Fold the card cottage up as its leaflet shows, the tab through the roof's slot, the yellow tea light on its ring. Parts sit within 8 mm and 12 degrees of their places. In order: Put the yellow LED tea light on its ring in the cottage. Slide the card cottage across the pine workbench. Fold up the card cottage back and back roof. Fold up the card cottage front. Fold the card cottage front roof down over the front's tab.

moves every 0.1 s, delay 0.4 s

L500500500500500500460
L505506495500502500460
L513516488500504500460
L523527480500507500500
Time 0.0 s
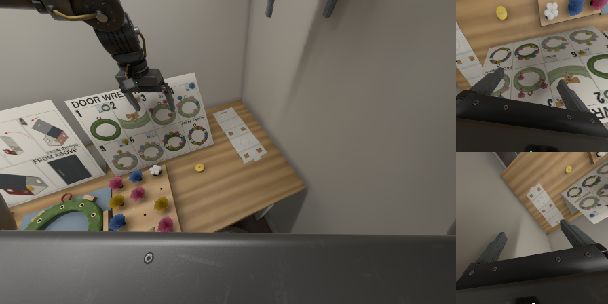C556 R536529353500600500400500501110e551476291 L438591353500600500400500502110e394508311

L529534475500509500472
L532538472500510500500
L533539471500510500500
L534540470500510500500e522519518
L533538471500510499500e525519517
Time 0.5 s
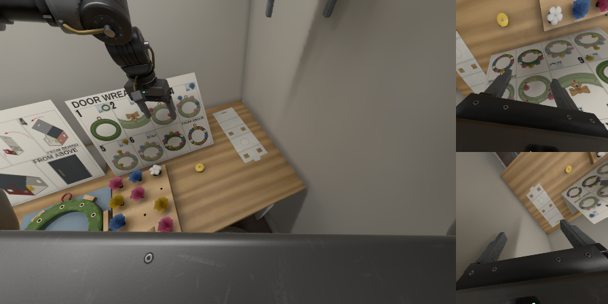C556 R536529353500600500400500501110e551476291 L445600347500600500400500510066e396513315

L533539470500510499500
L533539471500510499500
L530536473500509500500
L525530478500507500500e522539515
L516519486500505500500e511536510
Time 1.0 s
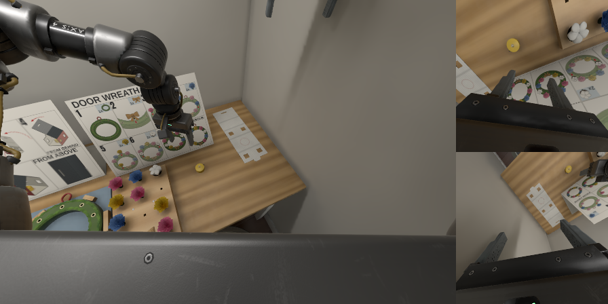C556 R537529353500600500400500501110e551476291 L460619333500600500403500526066e407522323

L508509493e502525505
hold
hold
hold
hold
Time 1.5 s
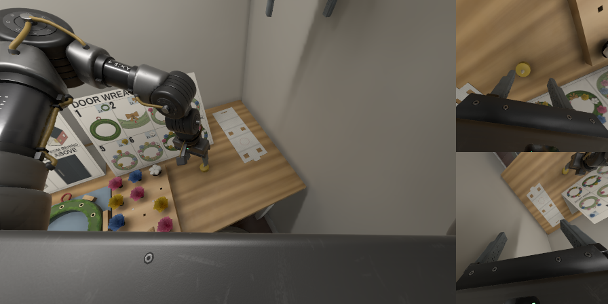C556 R536528353500600500400500501110e550476291 L471631324500600500407500536066e416537329

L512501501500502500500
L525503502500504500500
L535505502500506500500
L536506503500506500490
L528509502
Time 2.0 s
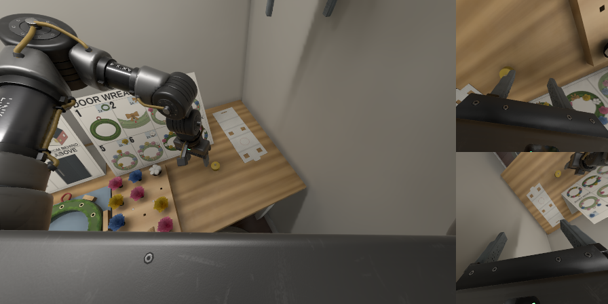C556 R537528353500600500400500501110e550476291 L472631324500600500407500537066e417537329

L517514501500502500500
L507517501500501500500
L502519500
L500519500
L500518499500500500477
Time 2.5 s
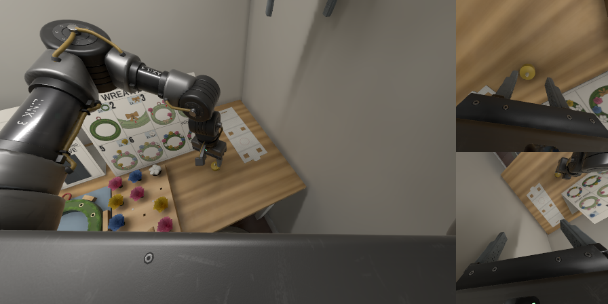C556 R536528353500600500400500501110e550476291 L485634325500600500410500543056e430541331

L500512500
hold
hold
hold
hold
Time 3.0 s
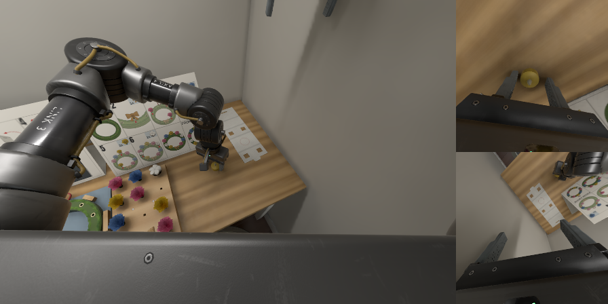C556 R536528353500600500400500501110e550475291 L486643325499600499410500544042e432548332

L501487501500513499497e500485499
L504476504500527499500
L513473513500540500500
L523482522500545500500
L533490533500549500500
L536497537500549500500e540489496
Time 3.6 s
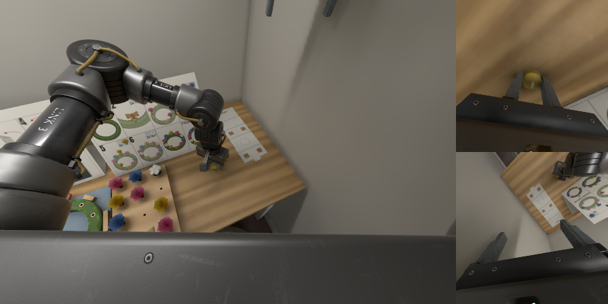C556 R536529353500600500400500501110e551475291 L486641325500600500415500552036e432543332

L538500539500550500500e546490494
L537500538501551500500e548493492
L537499537501551499500e548496490
L535500536501550499500e549501488
L533502535501550499500e546512488
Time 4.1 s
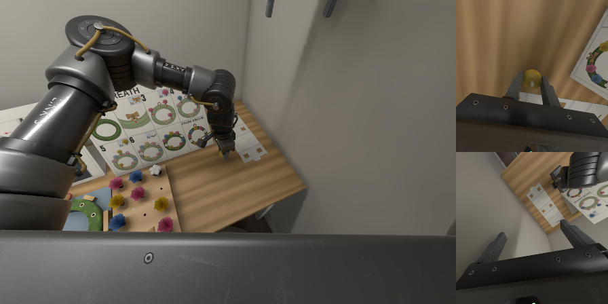C556 R536529353500600500400500501110e551476291 L499634338500600499473501596036e447537330

L529505531501548500500e542520488
L520510521501542500500e531525491
L510512510501532500500e516522496
L502510503500519500500
hold
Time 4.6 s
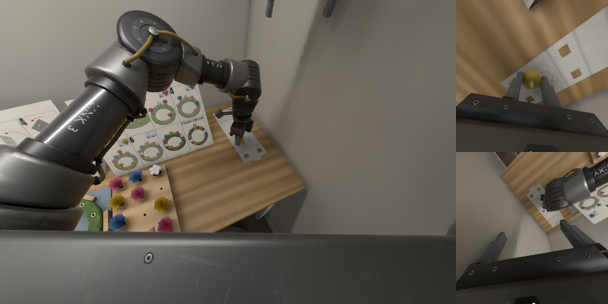C556 R536529353500600500400500501110e551476291 L516635355500600499553501585036e470540325

L500501500
L500500499501500500500
hold
L500500500
hold
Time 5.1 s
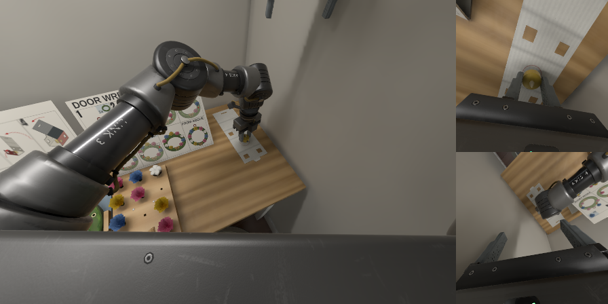C556 R537529353500600500400500501110e552476291 L520639359500600499581501559036e475546323

hold
L500506499
L500512499
L500514499
L500510500500500499522
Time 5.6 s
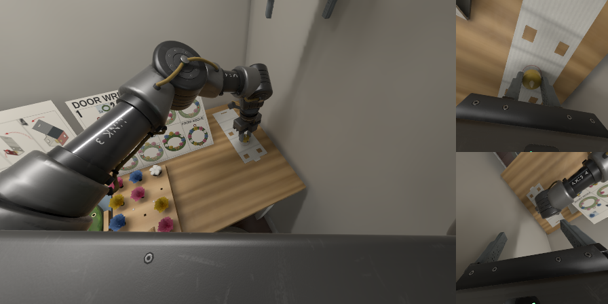C556 R536529353500600500400500501110e551476291 L520639359500600500581500559036e474546323

L500505500
hold
hold
hold
hold
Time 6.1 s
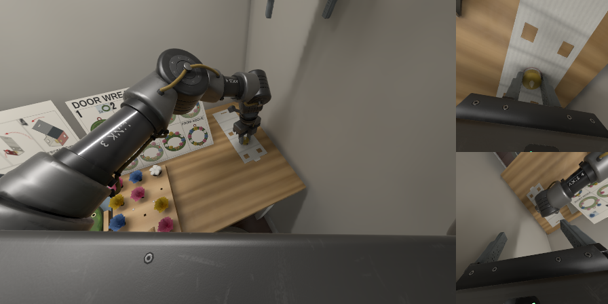C556 R536529353500600500400500501110e551476291 L520644359501600500581500559049e474549324

L500489500
L499477500
L495462497
L489457491
L476462482
L466472473
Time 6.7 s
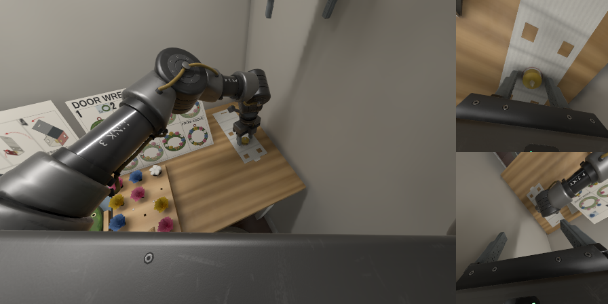C556 R536529353500600500400500501110e551476291 L520640359501600500581500559058e473547324

L458480467e445474509
L456482466e446478506
L455483465e448482503
L456483465e449483500
L456485465e453484497
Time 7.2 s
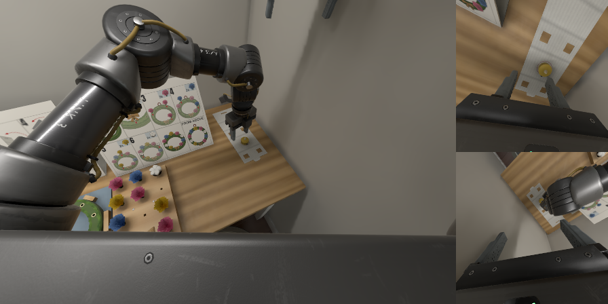C556 R537529353500600500400500501110e551476291 L509624350501600501581499559058e455532328

L456485465e454486495
L462487470
L470490476
L483494487
hold
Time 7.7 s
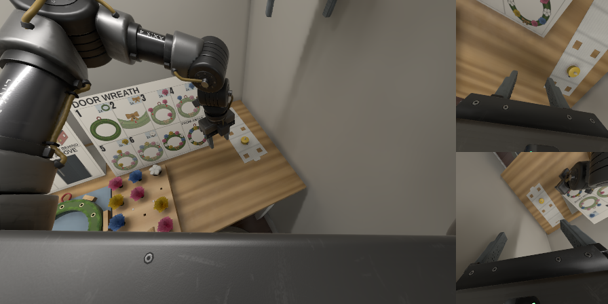C556 R536529353500600500400500501110e551476291 L490617336501600501581499559058e435525328

L500500499499500501500
hold
hold
B499500503
B495500510
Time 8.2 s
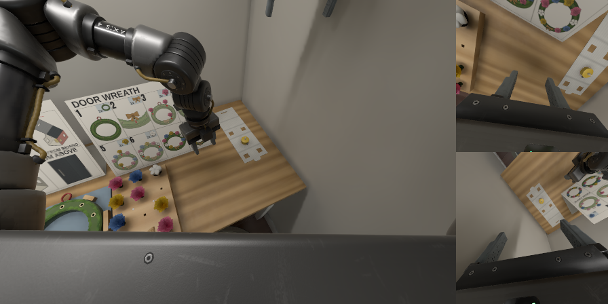C556 R536528353500600500400500501110e551476291 L480613328501600500581499559058e423521326

B490500521
L499499498 B485500533
R498498497 L498499498 B480499545
R497498498 B475499555
L498500499 B471498563
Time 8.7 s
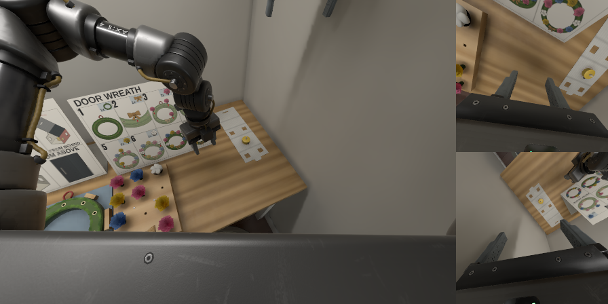C557 R536529353500600500400500501110e550476290 L480613327500600499581500559058e423521326

B468498569
R500500499 B465497577
B464497579
L500499499 B462497582
B461497583
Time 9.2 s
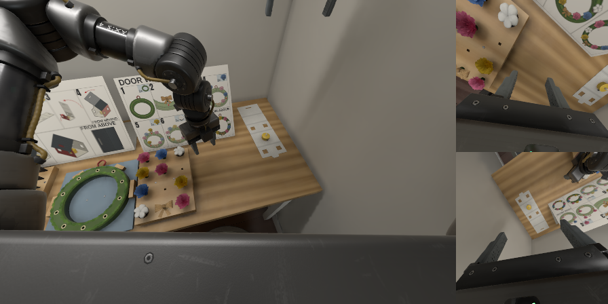C557 R536529353500600500400500501110e550476290 L479613327500600500581500559058e423521326

L500499499 B462497583
B463497581
B465497575
B468498569
B472498560
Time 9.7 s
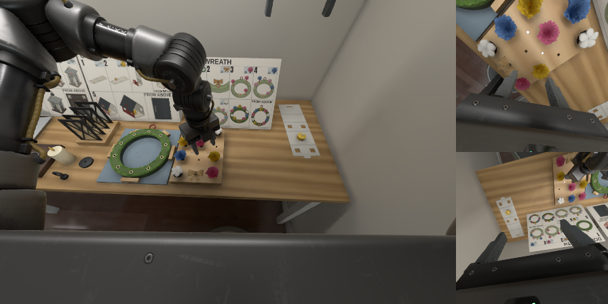C556 R536528353500600500400500501110e550476291 L479613328500600500581500559058e423521326

L502500501 B476498552
B479499544
B485499532
R502501501 B490499521
R503501501 L502500501 B496499511
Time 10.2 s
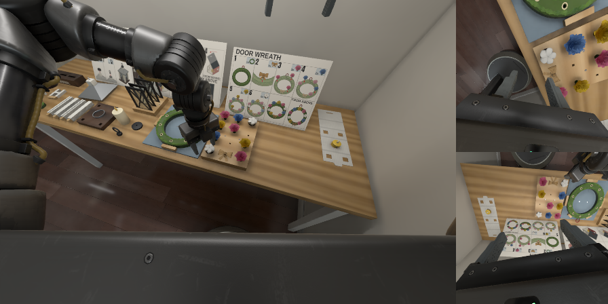C556 R536528353500600500400500501110e550476291 L479613328500600500581500559058e423521327

hold
hold
R501500500
hold
hold
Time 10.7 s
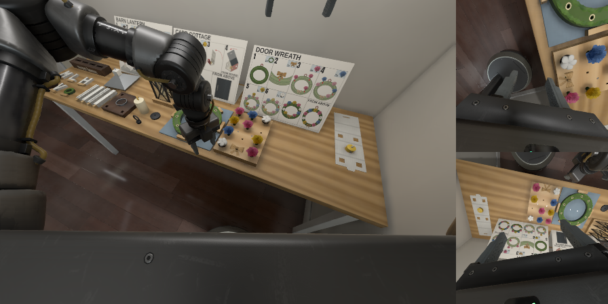C556 R536528353500600500400500501110e551476291 L480613328500600500581500559058e423521327

hold
hold
R492504504498495509460e518501506 B500500500
R483507507497490518460e538504512
R477506511497487527460e557509518
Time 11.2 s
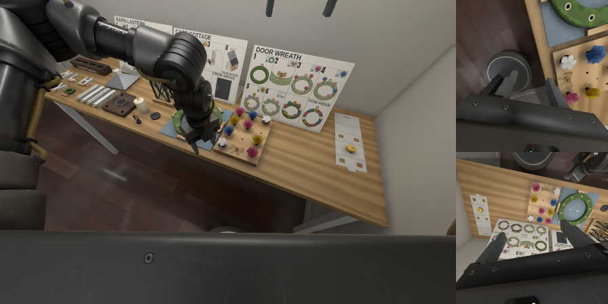C556 R537528353500600500400500501110e551476291 L480613328500600500581500559058e423521327

R476502513497486532460e564517521
R478493515499485538472e571529527
R481483516501485544500e573543531
R491473518503486548500
R504466519505489549500
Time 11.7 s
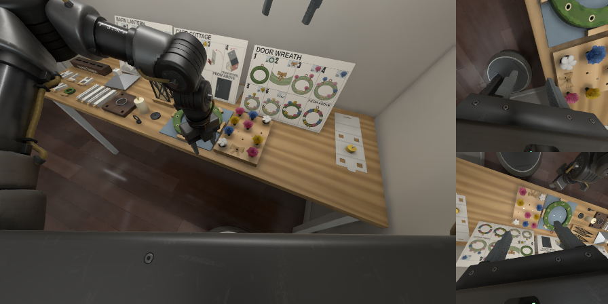C556 R529530356472596494405471487071e568479296 L480613328500600500581500559058e423521326

R518462519508491549500
R529461519511494548500
R538464517514495547500
R544468516517496547500
R548476513520498546500
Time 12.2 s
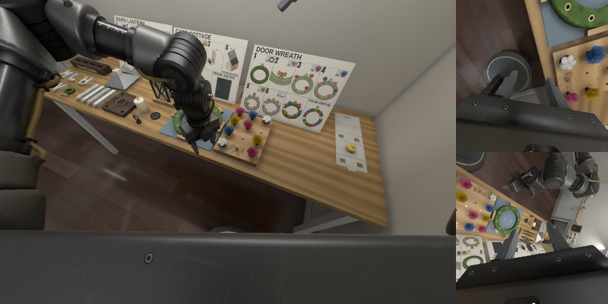C556 R526519364416553486453418467058e600502309 L480613328500600500581500559058e423521326

R550483509522500545500
R553490505524502544500
R555496501526504543500
R556501498527508542500
R557505495527511541500
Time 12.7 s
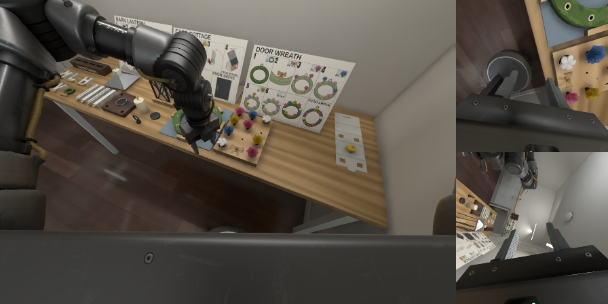C556 R546505371402488486518421442058e618538312 L480613328500600500581500559058e423521326

R561509491526515540500
R564512489525518539500
R566514486523522539500
R567514485522524539500
R566515484520526538500
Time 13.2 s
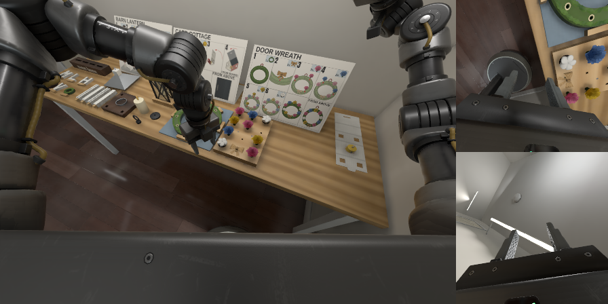C556 R573506370426436481543476413058e618572311 L480613328500600500581500559058e423521326

R567515483518528538500
R566515483516528539500
R565513484514527540500
R562512486511525542500
R559512488509523544500
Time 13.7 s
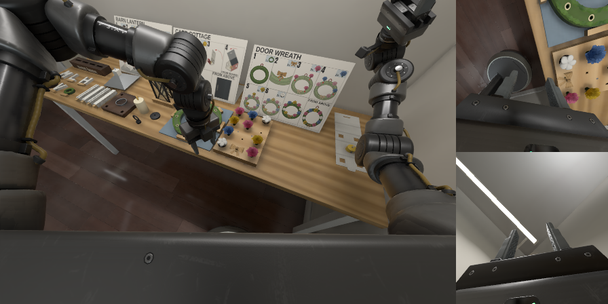C556 R604513363465410475503525403058e606595309 L480613328500600500581500559058e423521326

R552511492508518546500
R546511496508514547500
R538513501507510549500
R529514505505506550500
R520516508504502550500
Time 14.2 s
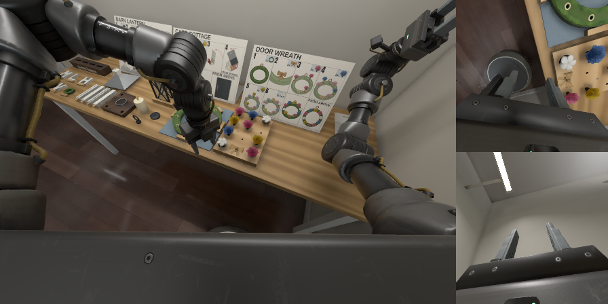C556 R633518356515408463447524418058e586597316 L480613328500600500581500559058e423521326

R514518510504499550500e449430518
R510523511502497551500e457425513
R507528511500495551500
R508538510497494550500
R511547508494494550500 L503500499501501499460
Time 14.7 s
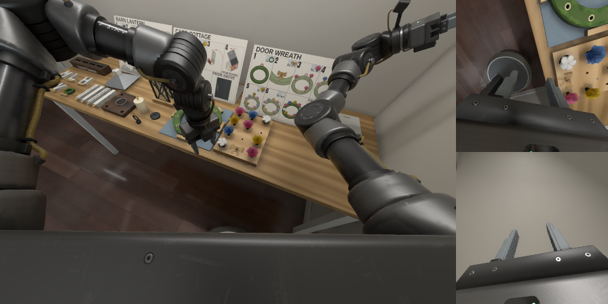C556 R646525358571447453436481425058e560574327 L480613328500600500581500559058e423521326

R515560505491493549500 L515500493504509496460
R517571502489493548500 L530500485508517492460
R517581499489491547500 L544500478512525488460
R516586497489490547500 L551501474514529485469
R511591495490487547500 L555501473516532484500
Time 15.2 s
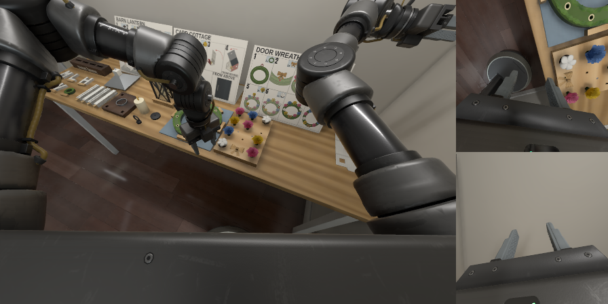C556 R651545363591513460476438425058e553543329 L482613327502600501583497556045e424521327

R505592495492486546500 L555502472517532484500
R497593495496484546500 L555503472519531484500e535517504
R491589496499484545500 L554505473521529486500
R484583498504482544500 L554507473524528487500
R479575501507482542500 L554509473525527487500
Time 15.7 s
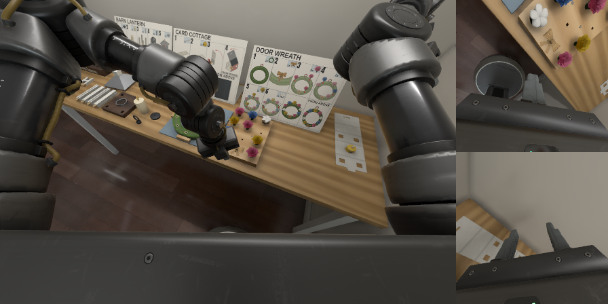C556 R657586361565568467542431440058e574533328 L505614315529594517595469509000e434526329

R475562506511483537500 L547508476523523489500
R476547508512485531500 L536507481519517491500
R483526506509490520500 L521504489512510494500
R493511501 L508502495
hold
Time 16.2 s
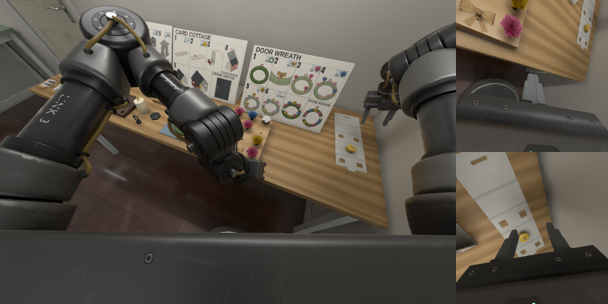C556 R649623361513598483589481458058e603541322 L529617303558576529578458455000e455538329

hold
hold
hold
hold
R501500499
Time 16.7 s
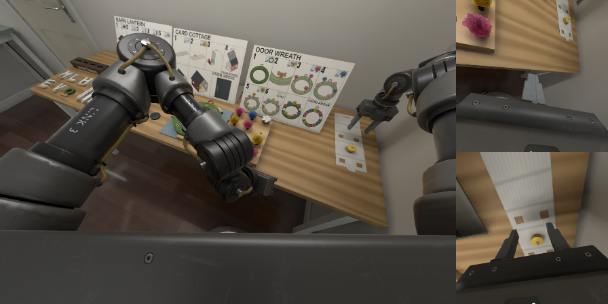C556 R645630363497600492594500465058e611546318 L535618300564570531572459444000e460544328

hold
hold
hold
R500510499 L505501497503503499500
R500520499 L511502493507506497500
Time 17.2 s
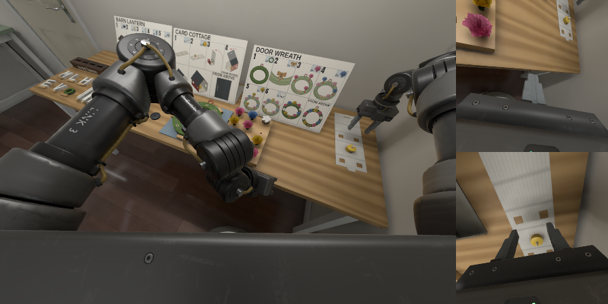C556 R645630363497600492594500465058e611546318 L535618300564570531572459444000e460544328

R499529499 L518504490510509496500
R500528500 L522504489512510495500
R499524499 L520504490510509496500
R500517499 L514503492508507496500
R499512500 L507501496
R500509500
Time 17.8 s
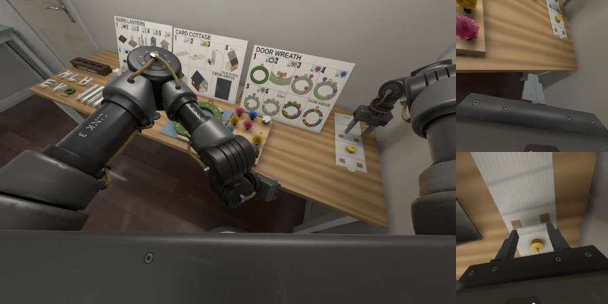C556 R645639362497600491594500465058e612552318 L541619297570564532564463433000e462553328

hold
R501503499
L500500500
R501503499500500500485
hold
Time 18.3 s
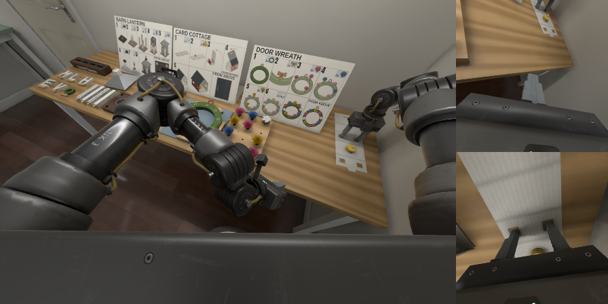C556 R645645363497600492594500465057e613557317 L545620295574559532558466426000e460563328

hold
R500503500
hold
hold
R494503489499499501500
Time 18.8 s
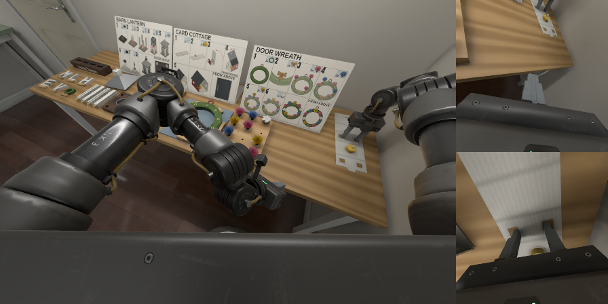C556 R645644363497600492594500465045e613556318 L545620295574559532558466426000e460563328

R489502478498499501500e468492517
R484501468497499501500
R483501468496499501500
R483502467495499502500e467491513
R488502475e482491507
Re492497503
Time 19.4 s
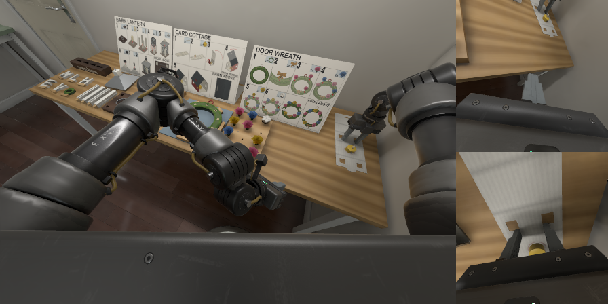C556 R642644356496599491594500466043e603553323 L545620295574559532558466426000e460562329

hold
hold
R500500500500500500500
hold
hold
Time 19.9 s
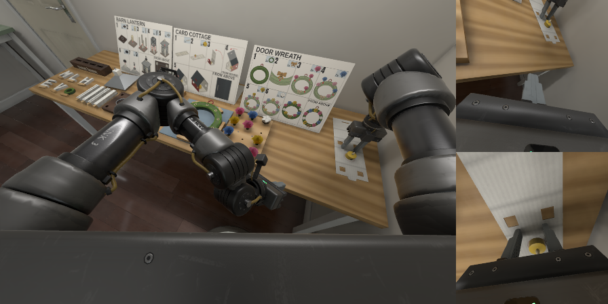C556 R637644347495599487594500467042e593550326 L545620295574559532558466426000e460562328

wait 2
R500500500500500500515
R500498500
R500495499
R499495494498500501500
R497497488497500501500e498494500
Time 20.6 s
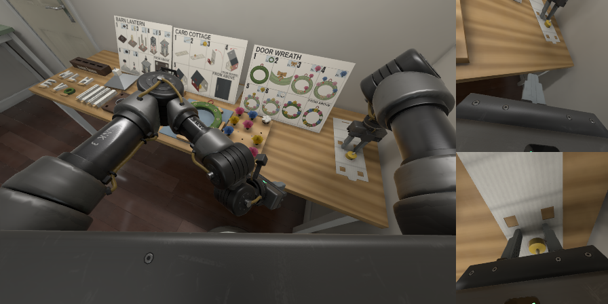C556 R637644347495599487594500467042e593550326 L544620295574559532558466426000e460562328

R495499483496500502500e498492501
R494499482496500502500
R495499481495500501500
R495499484496499501500
R497500489
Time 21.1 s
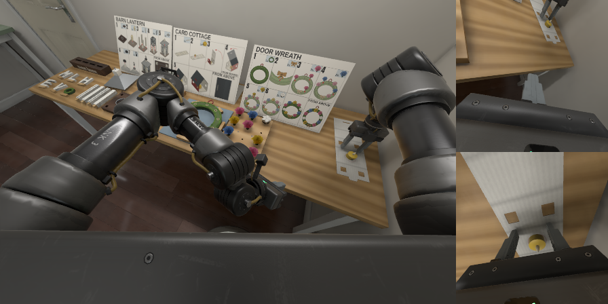C556 R637642345495599485594500467057e593549326 L544620295574559532558466426000e460562328

hold
R500500499
R500499500499500500475
hold
hold
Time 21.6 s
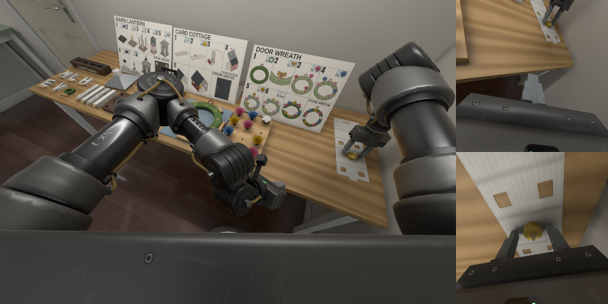C556 R635642337493598479595500468057e590548327 L544620295574559532558466426000e460562328

hold
hold
hold
hold
hold
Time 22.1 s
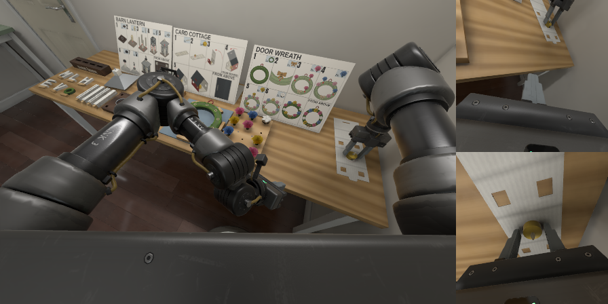C556 R635642337493597478595500468036e590548327 L544620295574559532558466426000e460562328

hold
R499500500
hold
R498499501
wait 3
R500499499
R500497499
R499497497
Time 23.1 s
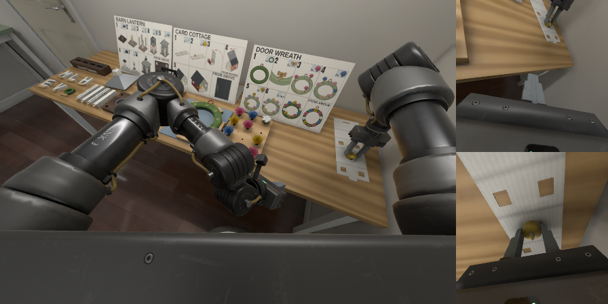C556 R634642337493597478595500468036e590547327 L544620295574559532558466426000e460562328

R498499496
R498501496
R499503498500500500522
hold
hold
hold
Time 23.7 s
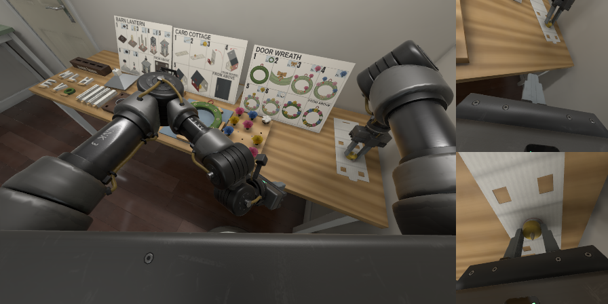C556 R634641336493597478595500468036e589547327 L544620295574559532558466426000e460562328

R500499501
R502497507
R505494515
R507492520
R508493522
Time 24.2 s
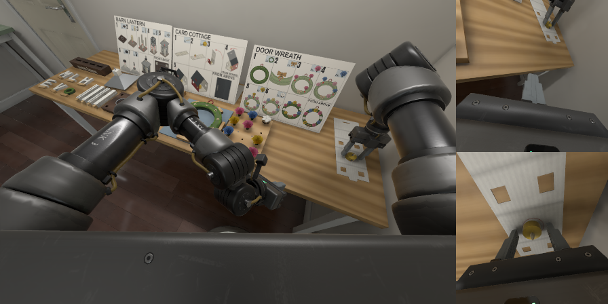C556 R634642336493597478595500468058e589547327 L544620295574559532558466426000e460562328

R508495523
R508498524
R507499523
R506500520
R504499513
